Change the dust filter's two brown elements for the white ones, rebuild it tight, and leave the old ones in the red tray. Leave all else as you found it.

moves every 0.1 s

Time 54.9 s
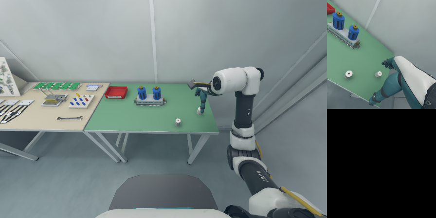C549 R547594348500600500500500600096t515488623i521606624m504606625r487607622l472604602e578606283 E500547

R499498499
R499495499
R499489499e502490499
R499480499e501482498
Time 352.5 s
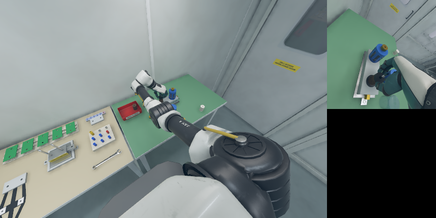C550 R496641402500600500597500523026t515527624i524569625m506568625r490540559l479540553e501590320 E466550

Rt501513496i499493498m500493497r500501498l500501498
Rt501513497r500501499
R500497499t501517495i499492498m500492497l500501499
Rt502525492i498488497m500488496r499502499
R500497499500499500500t503532488i498485496m500485495
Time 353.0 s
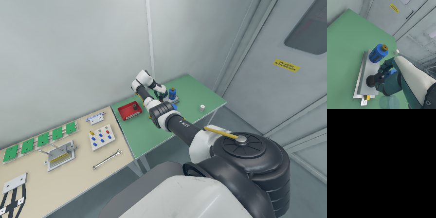C550 R496641402500600500597500523026t514527624i524568625m506567625r490542556l478542551e501590320 E466550

R500497499500497500500t504535486i498484495m499484493
R500497499500485500500t504533487m499485494
R500497499501472500500t504530489i498486496m500486494
R500497498501465500500t503526491i498488497m500488496
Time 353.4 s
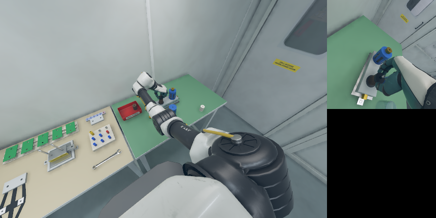C550 R496641402500600500588500548025t514527624i524567625m506567625r490543556l478542551e504598316 E466550

R500497498500457500500t503522493i498490497m500490496
R500497499500447500500t502518495i499492498m500492497
R500497499501441500500t502515496i499493498m501493497
R500497498501440500500t501514497i499494499m501494498
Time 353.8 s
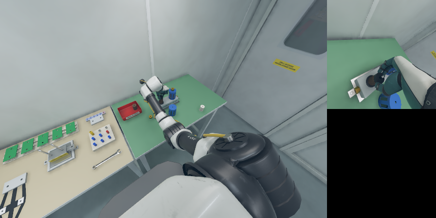C550 R496641402500600500530500595026t515526624i524568625m506567625r490543556l478542551e516612307 E466550

R499498498500440500500t501513497i499495499m500495498
R499498499500441500500t501517495i499492498m500493497
R499498498500442501500t501519495m500492497
R499497498500444501500t501519494i499491498
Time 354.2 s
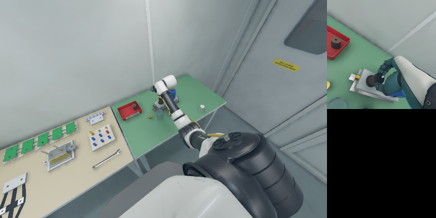C550 R496641402501600500449500586026t514527624i524568625m506568625r490543556l478542551e534614308 E466550

R499497498500445501500t502522493i499490497m500490496
R499497498500447501500
R499497498499449501500
R499497498499456501500
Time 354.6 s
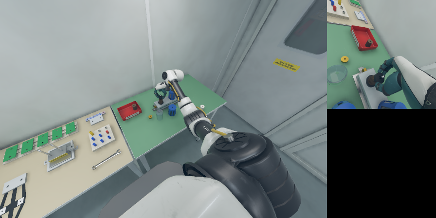C550 R496641402501600500404501529026t514527624i524568625m506567625r490543556l478542551e539604319 E466550

R499497498500463501500t502523492i498490497
R499497498500468500500m500490496
R499497498500471500500t502518495i499492498m500492497
R499497497500482500500t500506499i500497499m500497499
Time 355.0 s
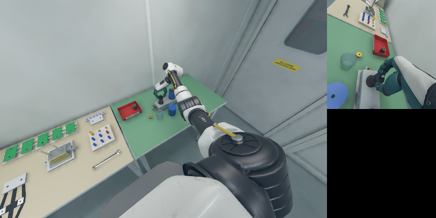C550 R496641402500600500401500486026t515526624i524568625m506567625r490543556l478542551e531591329 E466550

R499497497500496500500t500499500i500501500m500501500
R499497497500513500500t500497500i500503500m500503500
R500498497500526500500t500496500i500505500m500506500
R500498497500532500500i500503500m500504500
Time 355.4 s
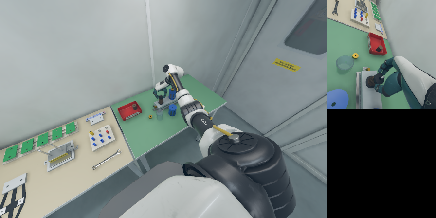C550 R496640401500600500400500508035t514522624i524571625m506572625r490543556l478542551e535595326 E466550

R500499498501536500500
R499499498501542500500i500501500m500501500r500499504l500500502
R499499498500548500500l500499504
R499499498500552500500r501497504l501498506
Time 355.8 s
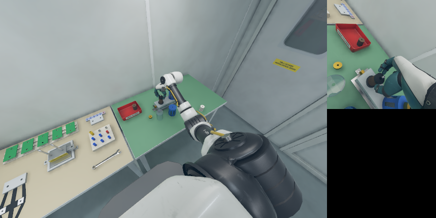C550 R496640401500600500424500565037t514521625i524573625m506573625r490542560l478541554e541608315 E466550

R499499499500554500500r500499505l501499503
R499499499500555500500r500499505l500500503
R499498499500557499500r500500504l500500502
R499498499500559499500t501500500
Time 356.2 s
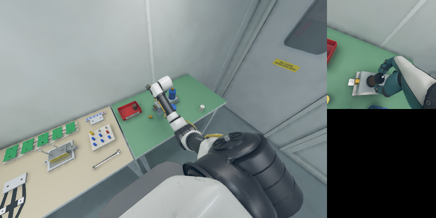C550 R496640402499600499494500600038t514520625i524573625m506573625r490540565l478540558e529615306 E466550

R499498499500560499500r500500501
R499499499500560499500r500500501l501500501
R499499499500560498500
R499498499500554498500t500506500i500496501m500496501l501499501
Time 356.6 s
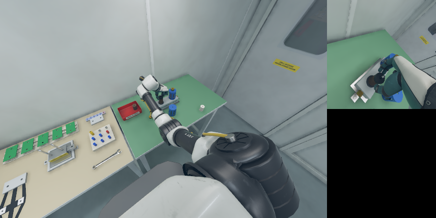C550 R496641402499600501571500570037t515521625i524573625m506573625r490540566l479540559e511608309 E466550

R500497499499543498500l500499501
R501497499499537499500i500496500m500495500
R500498498500533500500t500506499i499497499m500496499
R500497497500520500500t502522493i499490497m499489496r500500498l500501498
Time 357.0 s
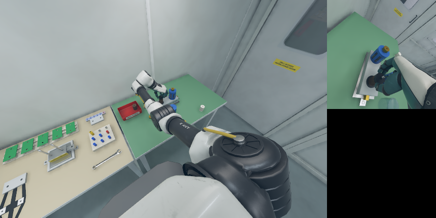C550 R496641402500600501596500527029t515526624i524569625m506570626r490540566l479539560e502593318 E466550

R499497497500506500500t504535486i498483495m499483493r500500497l501500497
R500497498500487500500t504536484i498481494m499481492r500500497l501500497
R500497498500472500500t504536485i497481494m500480492r500500497l501500497
R501497497500464500500t503532487i497483495m500481493r500500497
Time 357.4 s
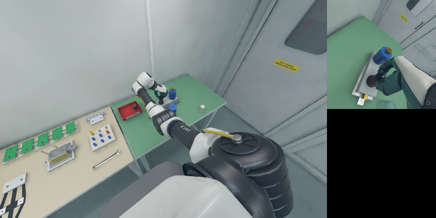C550 R496641402500600500588500548024t517529624i524567625m506569625r490540562l479539556e504598316 E466550

R500497498500457500500t501524491i498487496m500486494r500500497l500500498
R500498498500448500500t499518494i499491497m500490496r500500497l500500498
R500498498500442500500t498515495i499492498m500492497l500501498
R500497498501439500500t497513497i499494499m500493498r500501497l500501498
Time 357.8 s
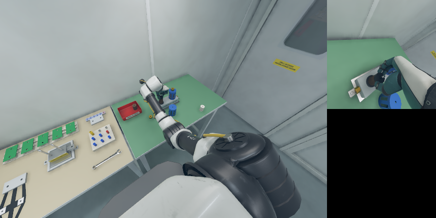C550 R496641402500600499531501595025t517528624i524568625m506569625r490540559l479540553e516612307 E466550

R500497498501439500500l500501498
R500497498500440500500t498517495i498491498m500490497
R500498499500442501500r499501499l500501499
R500498499500443501500t499515495i499493498m500490496l500501499
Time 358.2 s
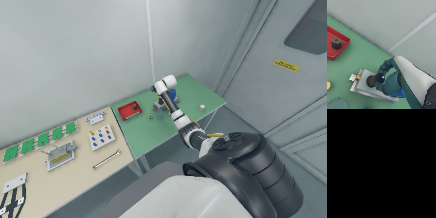C550 R496641402501600500449500586026t515527624i524567625m506569626r490541557l478541551e534614308 E466550

R501498499500445501500t500514496m500491497r500501499
R500497499499447501500t500515496r500502499
R500497499499450501500t501521494i498492498m500489496
R500497499499457501500t501522493i498491498m500488496
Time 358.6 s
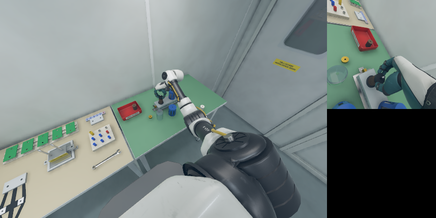C550 R496641401501600500404501529026t515527624i524567625m506569625r490543556l478542551e540604319 E466550

R500497499499463501500
R500497500500467501500
R499497499500471501500
R499495499499482500500t500520494m500490496
